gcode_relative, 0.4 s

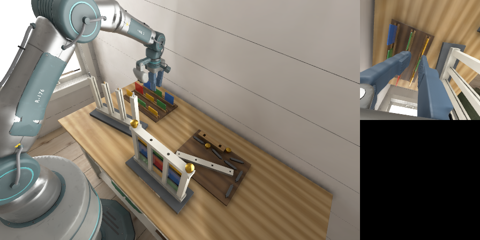R 671 56 931, 0 0 -100, -100 3 0, 22. Base. Camera 99 -431 1500, 60 32 -73, 56 -82 11

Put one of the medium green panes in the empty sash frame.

G91 G1 X38.0 Y-13.1 Z-66.9 A0.2 B0.3 C-2.3 S22.1
